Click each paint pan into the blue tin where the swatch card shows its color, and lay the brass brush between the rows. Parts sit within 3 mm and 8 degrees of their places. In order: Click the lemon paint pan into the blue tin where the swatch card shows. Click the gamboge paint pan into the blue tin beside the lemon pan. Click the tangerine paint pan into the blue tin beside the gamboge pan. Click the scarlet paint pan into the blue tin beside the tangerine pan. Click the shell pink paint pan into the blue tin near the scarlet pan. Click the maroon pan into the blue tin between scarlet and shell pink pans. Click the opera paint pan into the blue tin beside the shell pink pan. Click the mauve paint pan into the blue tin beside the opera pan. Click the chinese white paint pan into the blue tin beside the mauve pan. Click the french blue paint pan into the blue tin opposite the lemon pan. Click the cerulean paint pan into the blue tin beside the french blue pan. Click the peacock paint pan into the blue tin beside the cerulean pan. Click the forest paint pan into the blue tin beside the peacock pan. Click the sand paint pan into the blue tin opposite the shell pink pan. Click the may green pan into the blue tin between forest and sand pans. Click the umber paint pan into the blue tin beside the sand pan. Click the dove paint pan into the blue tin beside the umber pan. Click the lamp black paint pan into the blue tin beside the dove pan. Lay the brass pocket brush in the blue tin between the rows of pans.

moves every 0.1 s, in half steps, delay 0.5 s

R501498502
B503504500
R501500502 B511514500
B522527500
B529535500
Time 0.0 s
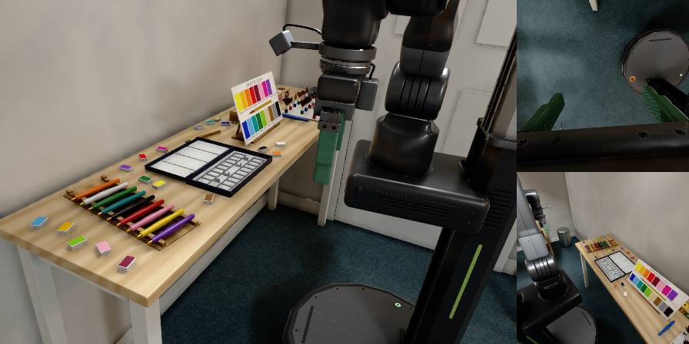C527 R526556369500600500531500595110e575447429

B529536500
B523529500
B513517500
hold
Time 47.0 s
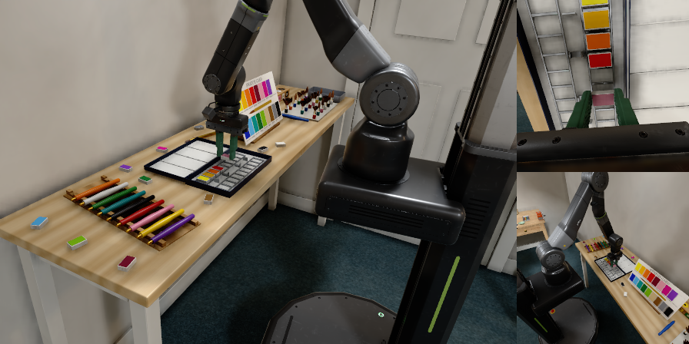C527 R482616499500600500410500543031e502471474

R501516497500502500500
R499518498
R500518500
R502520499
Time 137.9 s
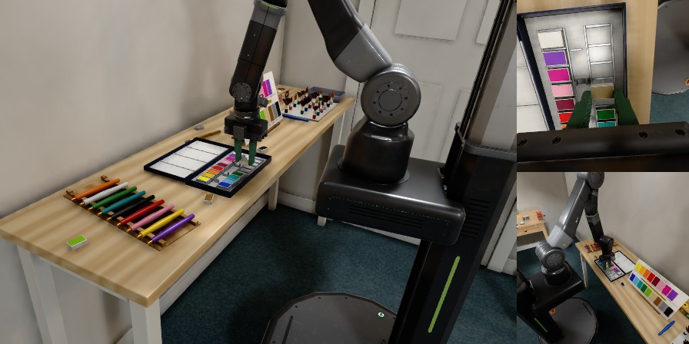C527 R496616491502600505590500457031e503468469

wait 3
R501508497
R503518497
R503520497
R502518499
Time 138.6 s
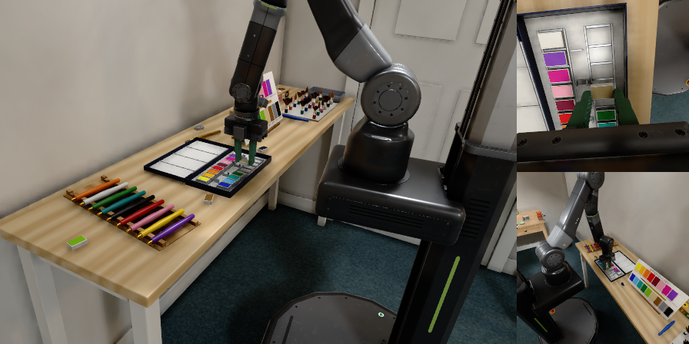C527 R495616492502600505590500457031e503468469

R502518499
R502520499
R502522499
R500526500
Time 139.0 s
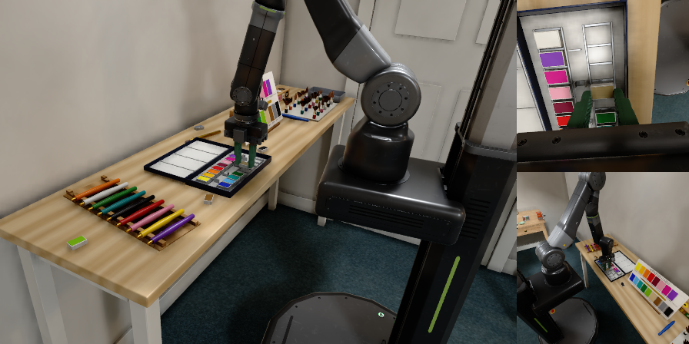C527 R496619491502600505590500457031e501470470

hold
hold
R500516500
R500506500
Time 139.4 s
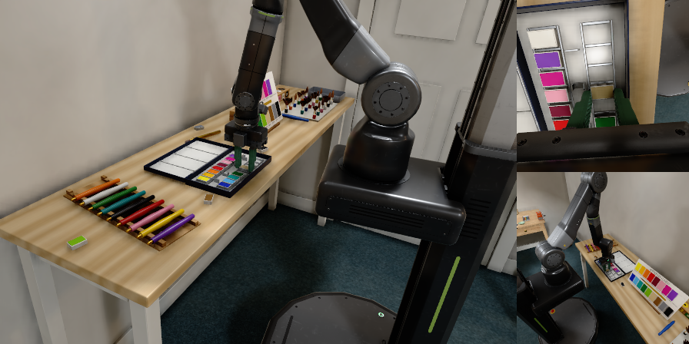C527 R496621491502600505590501457031e499472471

R502498499
R502492499
hold
hold
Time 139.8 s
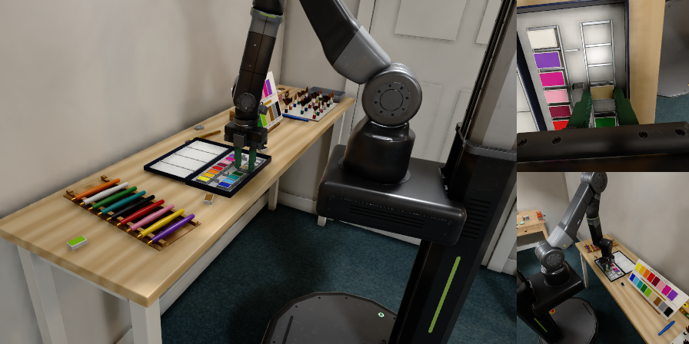C527 R496621491502600505590501457031e498473471

R502494499
hold
R502494499501502502510
hold
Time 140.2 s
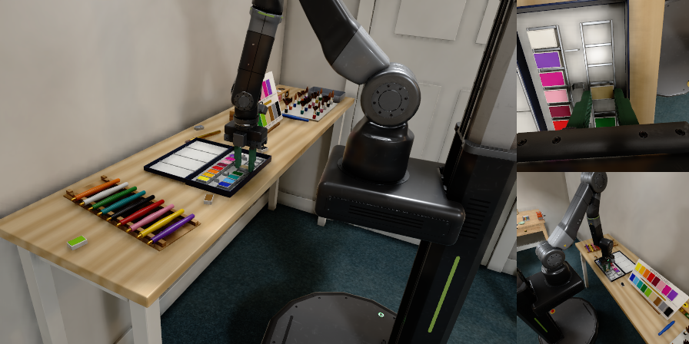C527 R496621491503600505590500457031e499472470

hold
hold
R500496500
hold
R500496500500498500500
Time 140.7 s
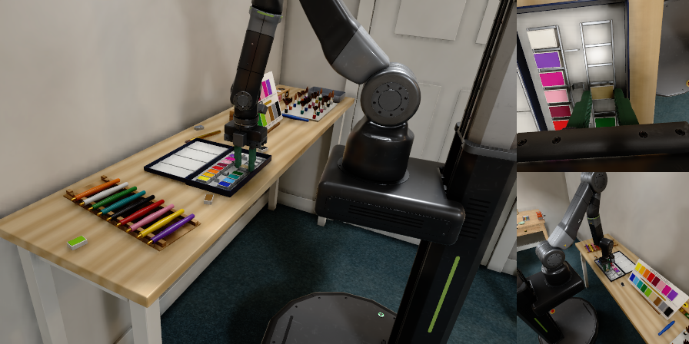C527 R496621491503600505590499457031e499472470

R501480497500496500500
R496464493500494500500
R477450472498484501500
R454448447498474501500
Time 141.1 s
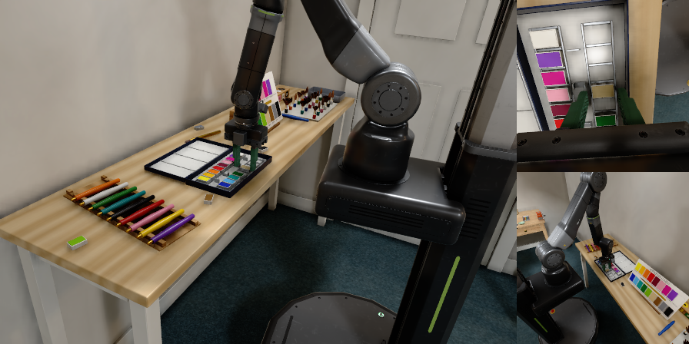C527 R496620491502600505590500456041e500471470

R438462429498468501500
R432480421498468501500
R429492419498468501500
R429498419498468501500
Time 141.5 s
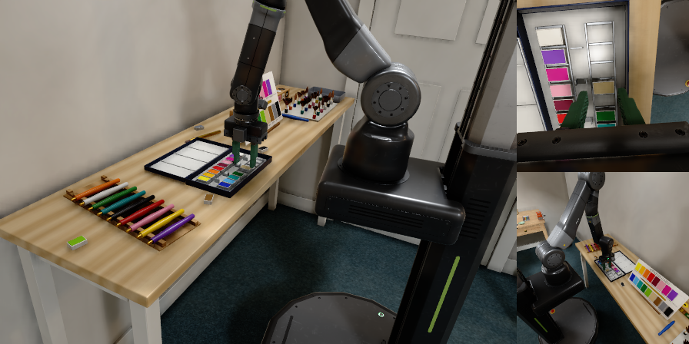C527 R495616491502600505591500459041e503468468

R429500419498468501500
R429500419498468501500
R429498419498468501500
R431498419498468501500
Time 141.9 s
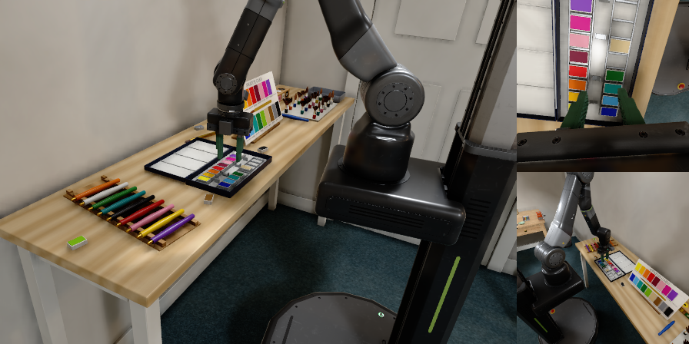C527 R483608477501600504598500479041e507463456

R431498419498468501500
R429500419498466501500
R429500419498466501500
R431498419498468501500
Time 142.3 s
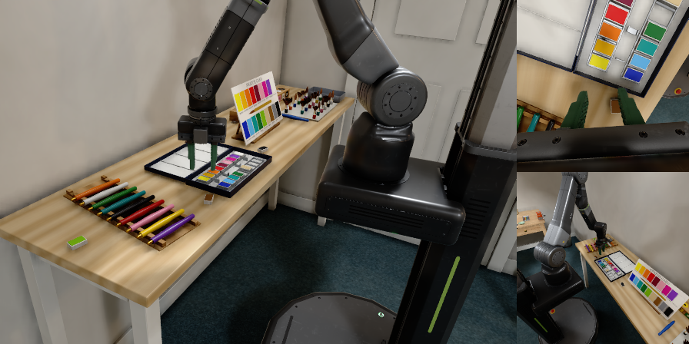C527 R468608460500600503600500503041e503465444

R431498419498468501500
R432498421498468501500
R430500421498468501500
R430500421498468501500
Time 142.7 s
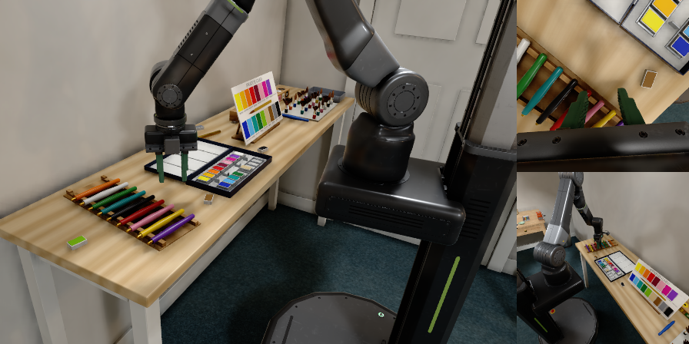C527 R454608444500600503597499524041e499470433

R432504421498468501500
R433510424498470501500
R442520434498472501500
R455528449498476501500
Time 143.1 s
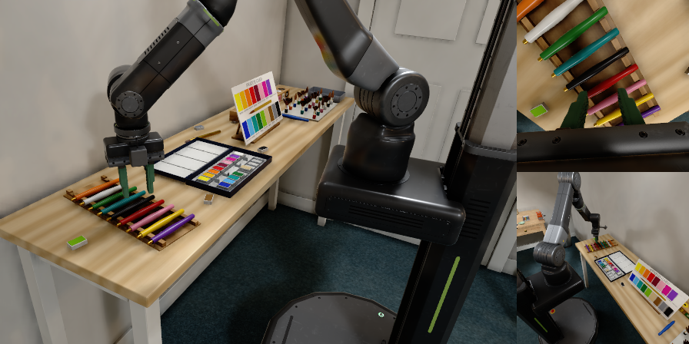C527 R437608425500600502587499549041e495477424

R476528470498484501500
R490522488498490501500
R499512498
hold
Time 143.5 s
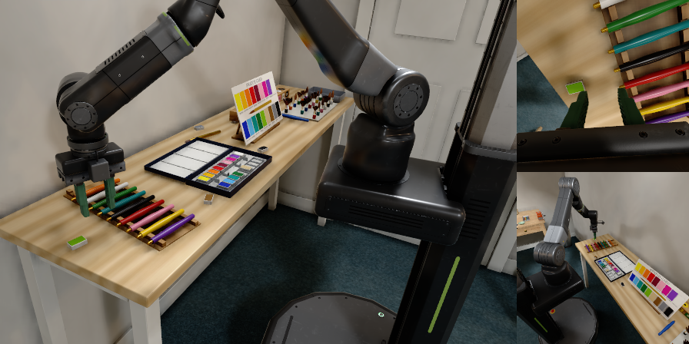C527 R422609407500600501573499568041e489487416

hold
hold
hold
hold
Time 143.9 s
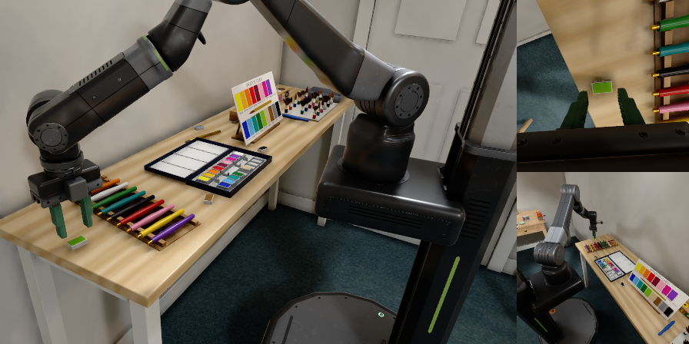C527 R415615400500600500563500577041e485496411

hold
R503496501
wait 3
R501510502
R499520504500498500500
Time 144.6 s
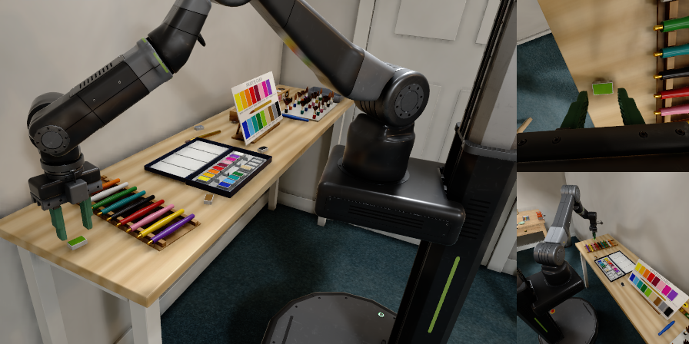C527 R415616400500600500563500578041e484496411

R501524504
R501518502500500500500
R502514499
R502508499
R503502501
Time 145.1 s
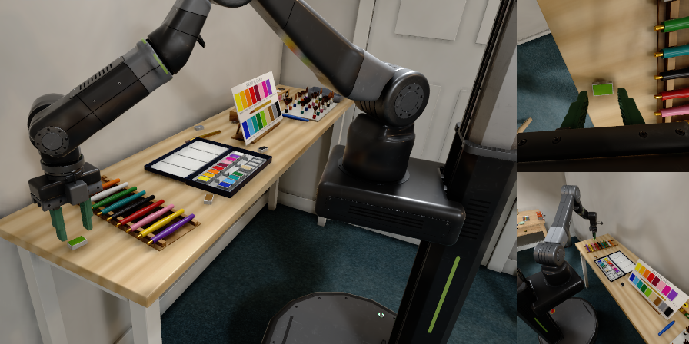C527 R415617400500600500563500578041e484497411

hold
R501498502500500500460
hold
hold
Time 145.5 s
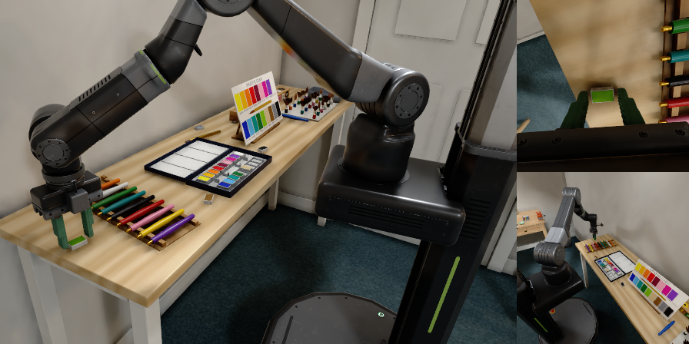C527 R415622400500600500563500578041e483500411

hold
hold
hold
hold
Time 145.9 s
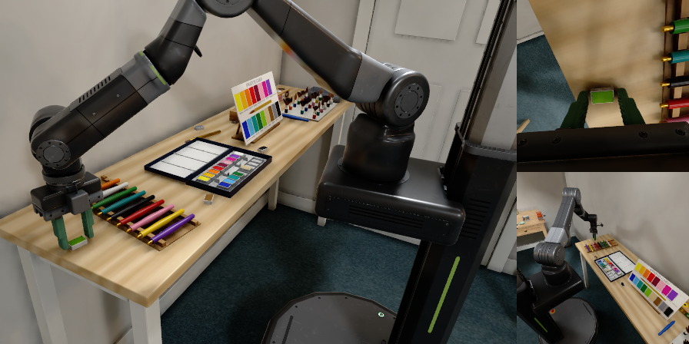C527 R415622400500600500563500578041e482500411

hold
R503476501500496500500
R508454506500490500500
R528438529500476500500
R551438556500462500500
R567454574500454500500
R577476581500452500500
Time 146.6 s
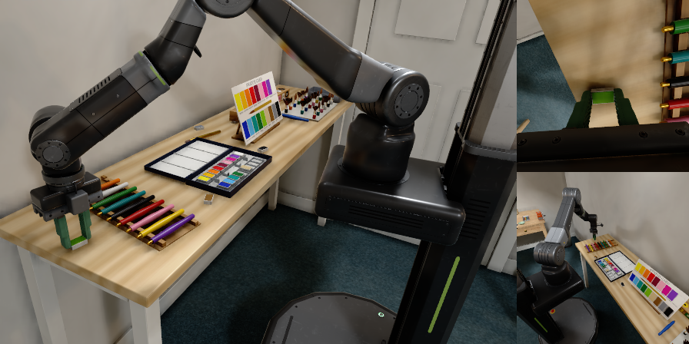C527 R415622400500600500563500578031e482501411

R578492585500452500500
R579496587500452500500
R579498587502452499500
R581498586502452499500
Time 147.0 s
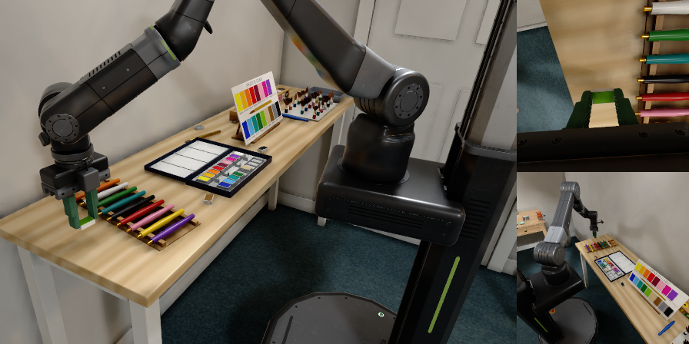C527 R420611406500600500548500587031e488489415

R581498586502454499500
R579498587500454500500
R579498587500452500500
R579498587502452499500
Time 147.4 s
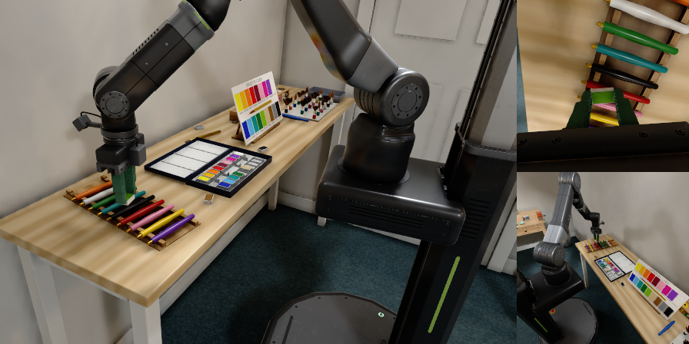C527 R436608424500600499515501599031e494477425

R579498587502452499500
R578500585500452500500
R578500585500452500500
R581500586502452499500
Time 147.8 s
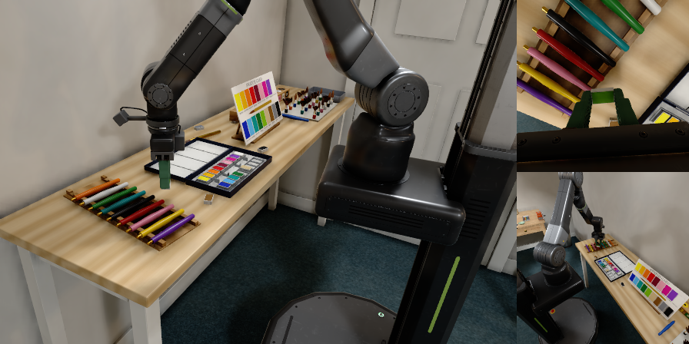C527 R453608442499600500480500598031e499469434

R581504586502452499500
R578510583502452499500
R567520574502456499500
R556528560502462499500
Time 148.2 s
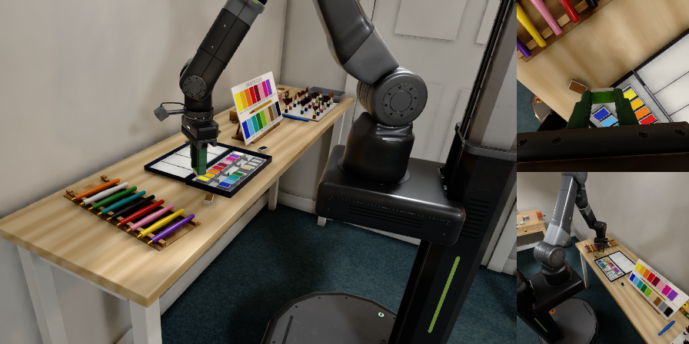C527 R469608460499600500447500585031e504465446

R534530536499474498500
R515526514500484500500
R505516503
hold
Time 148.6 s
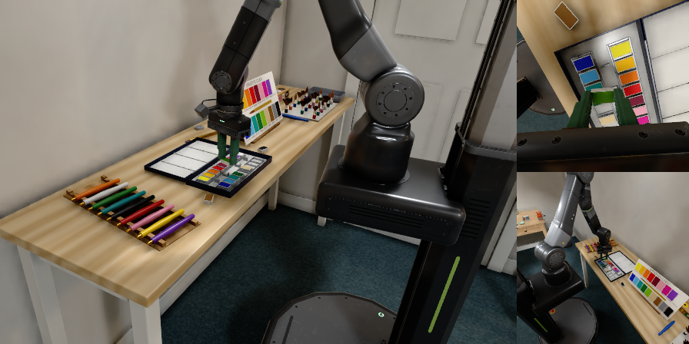C527 R486609479499600500421500561031e507463459

hold
hold
hold
hold
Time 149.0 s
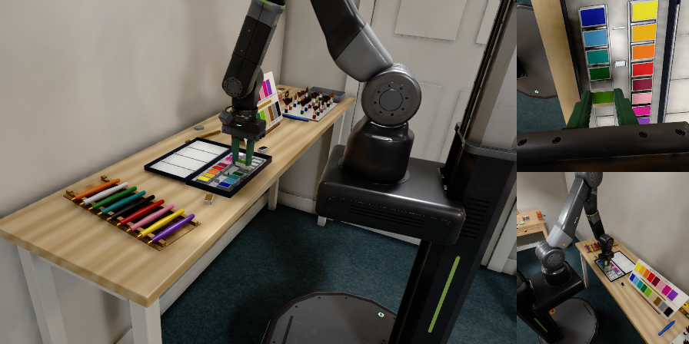C527 R494615487500600499410500544031e504467468

R499500498
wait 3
R503508497
R502518493
R503520495
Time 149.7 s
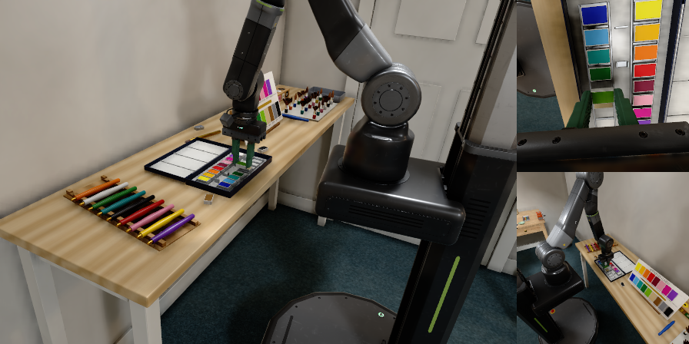C527 R494616487500600500410500543031e503467468

R501518497
R502518499
R502520499
R502522499
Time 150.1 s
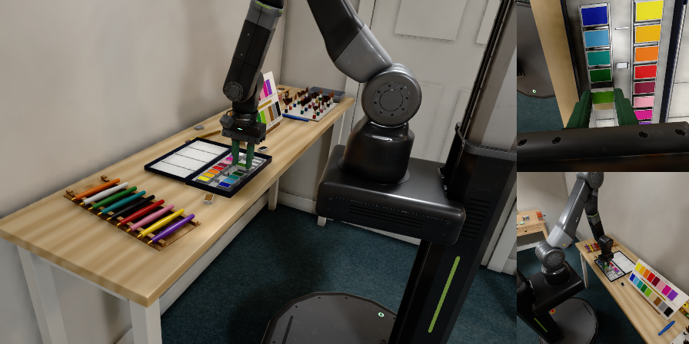C527 R494617487500600500410500543031e502468468

R502526499
hold
R502524499
R502516499
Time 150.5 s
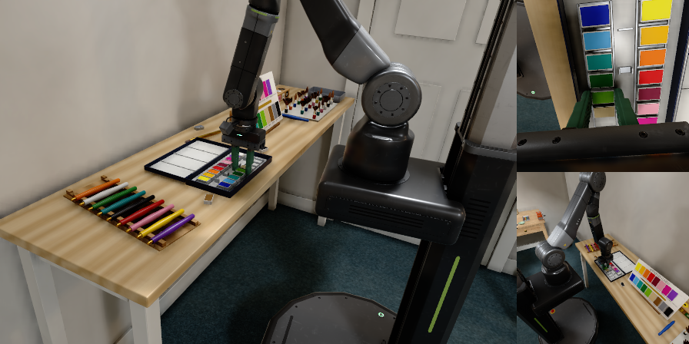C527 R494621486500600500410500543031e499472468

R502506499
R502498499
R502492499
hold
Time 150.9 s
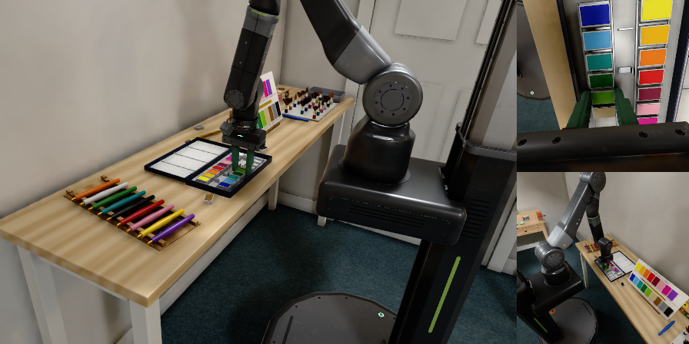C527 R494621486499600500410499543031e498472468

hold
hold
R502494499500500500510
hold
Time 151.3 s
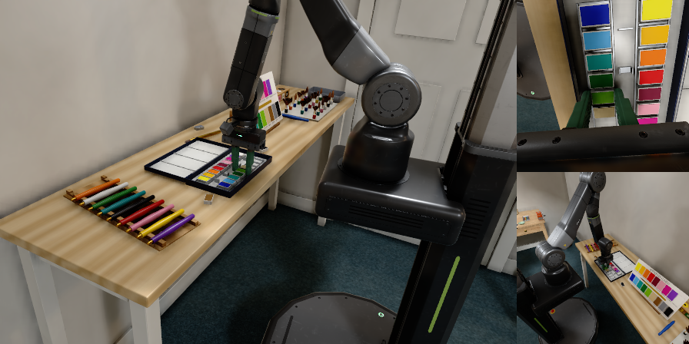C527 R494621486499600500410499543031e499472468

hold
hold
hold
hold
hold
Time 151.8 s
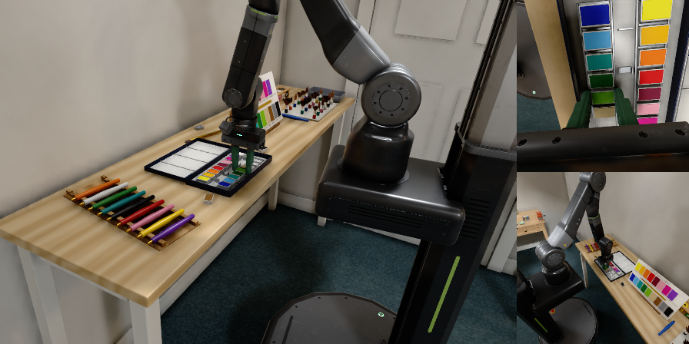C527 R494621486500600499410501543031e499471468

hold
R499490498501502502500
R499474498501508502500
R495458483500522500500
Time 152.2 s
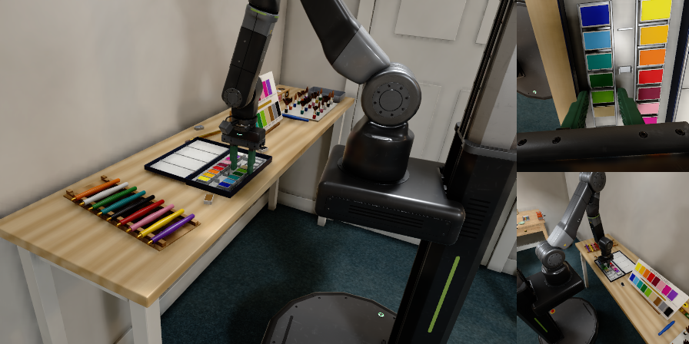C527 R494620486501600499410501543041e499471468

R484454461500542500500
R471460440500556500500
R465474427500560500500
R463488421500562500500
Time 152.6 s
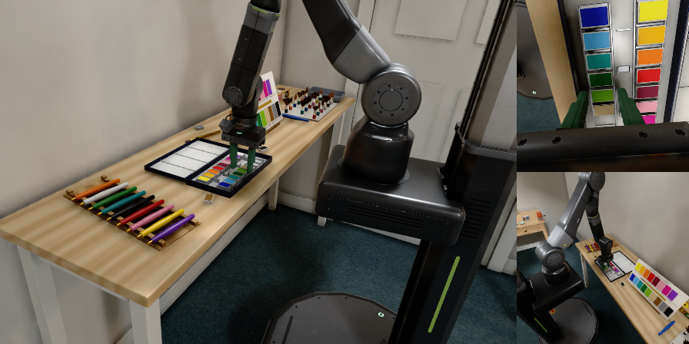C527 R493619486500600500410500544041e500470468

R463496419500562500500
R463502421498562501500
R463506421498562501500
R466514429498558501500
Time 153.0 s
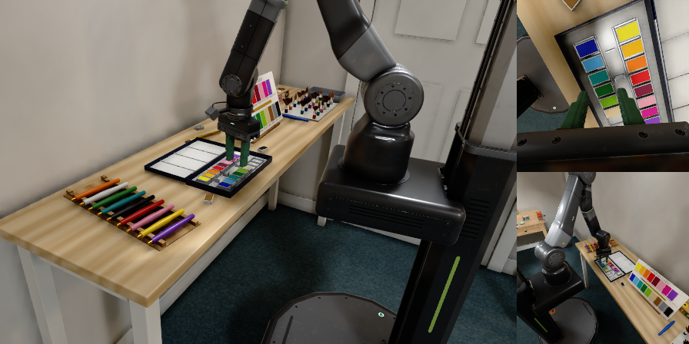C527 R489610477500600500429500571041e507463460

R472522442500550500500
R482526462500540500500
R492524481498526501500
R498516494498514501500
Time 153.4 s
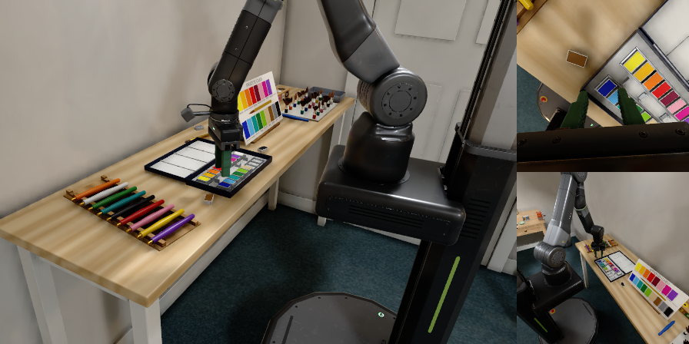C527 R481610460500600500467500595041e506463446

hold
R503500501
hold
hold
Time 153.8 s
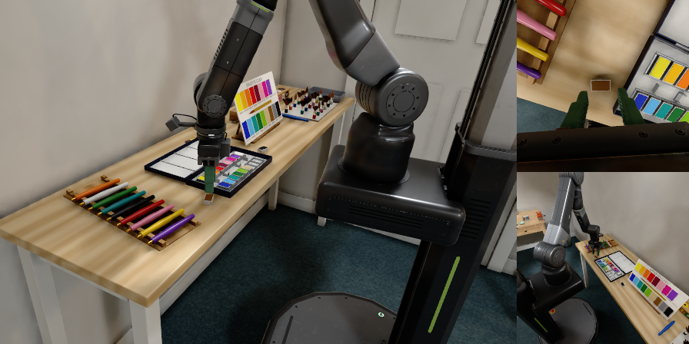C527 R475615449500600501500499600041e502467437

hold
hold
hold
hold
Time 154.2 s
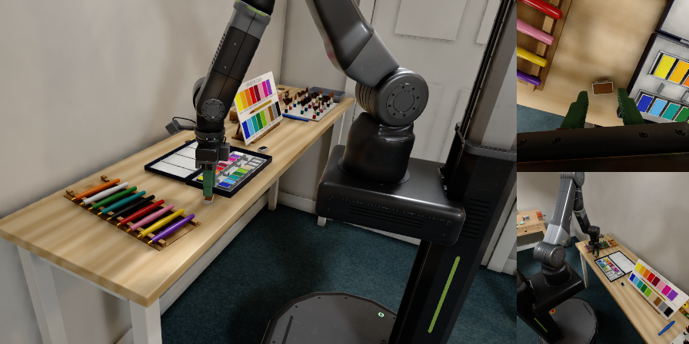C527 R475616449500600500504500600041e500469436

R503508501500502500500
R503518501
R502522499
R500520500
R501516502
R503510501
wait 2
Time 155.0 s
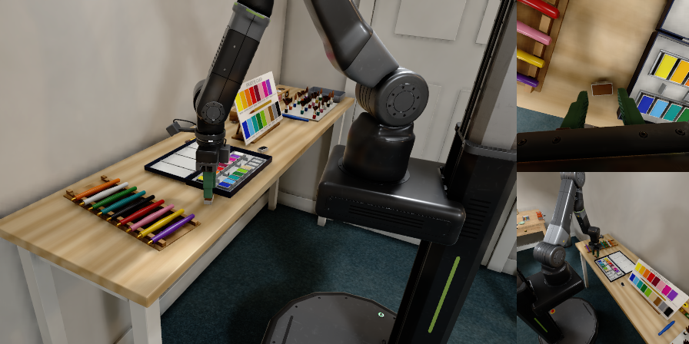C527 R475618449500600500505500600041e498471436

R503498501500500500460
hold
hold
hold
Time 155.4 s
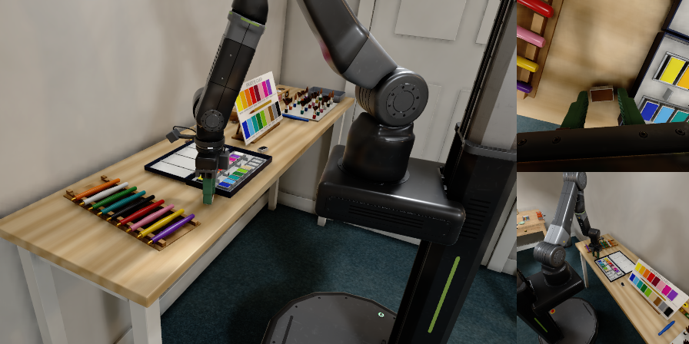C527 R475622449500600500505500600041e495474436

R502500499
hold
hold
R503478501501496502500
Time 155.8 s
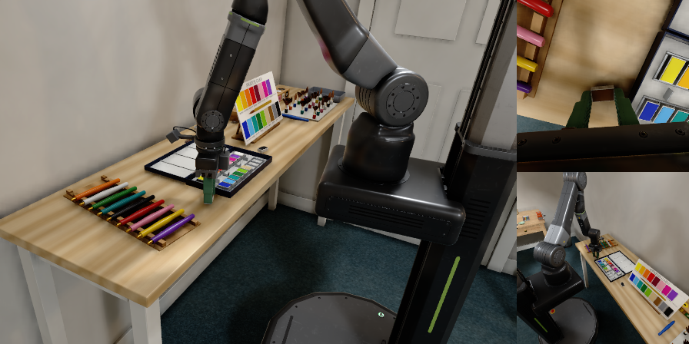C527 R475622449500600500505500600031e495474436

R505456509501488502500
R519440534500468500500
R534440563500450500500
R545456586500442500500
R550478600500440500500
R551492604499438498500
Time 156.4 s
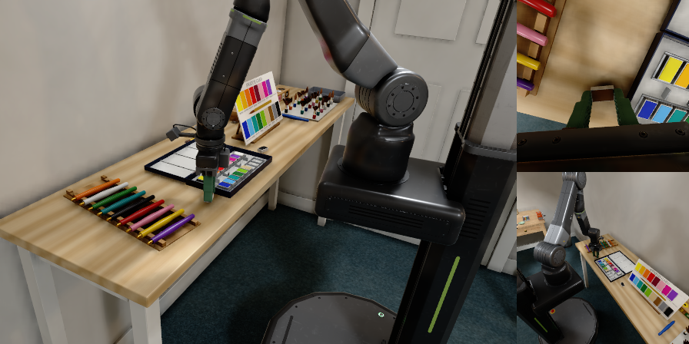C527 R475619449500600500503500600031e496472436

R553498603502438499500
R553506603502438499500
R552512601502440499500
R546522588502444499500
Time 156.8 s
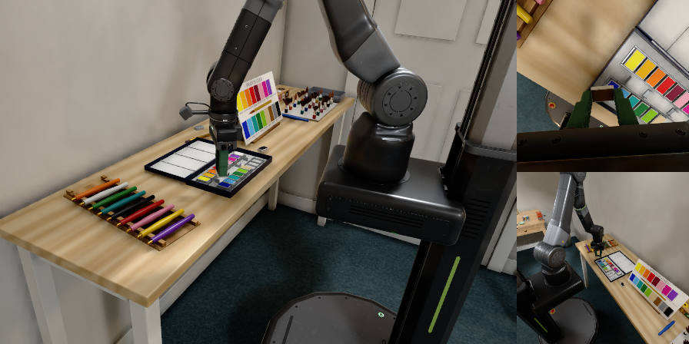C527 R482609463499600500467500595031e507463445

R539530572502452499500
R522532544502466499500
R510526518500480500500
R503514503500490500500
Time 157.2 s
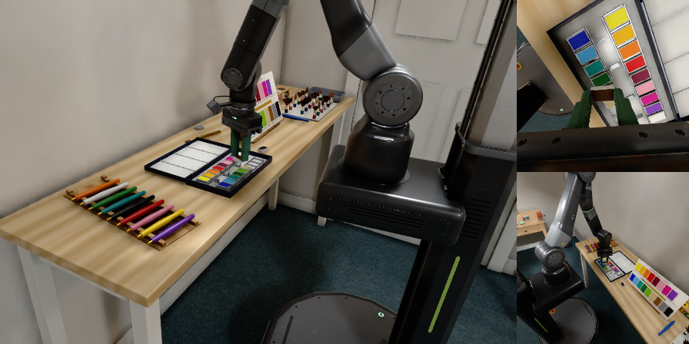C527 R493609485500600499429500571031e510461462

hold
R502500499
hold
hold
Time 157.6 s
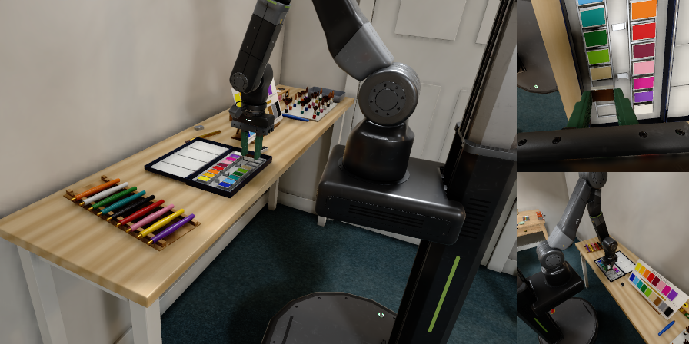C527 R500615498500600500411500546031e508466476

hold
hold
R499498498
hold
R501500497
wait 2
R501508497
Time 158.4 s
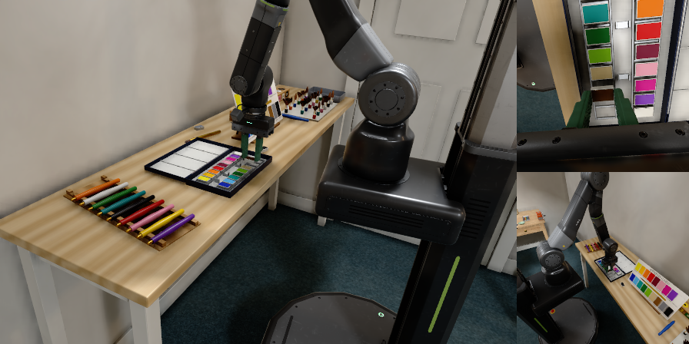C527 R500616498500600500410500544031e507468478

R501516497
R499518498
R499516498
R501518497
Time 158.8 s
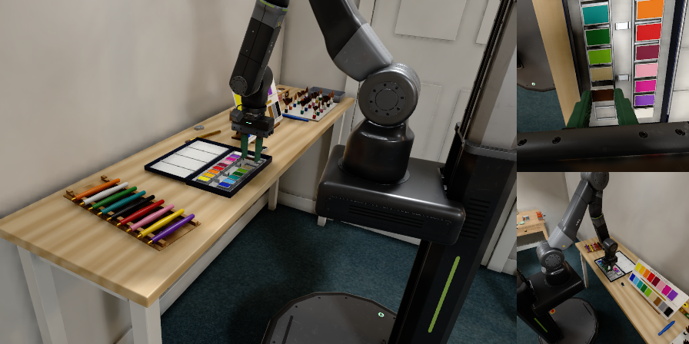C527 R500616498500600500410500544031e506468477

R502520499
R502522499
R502526499500500500500
hold
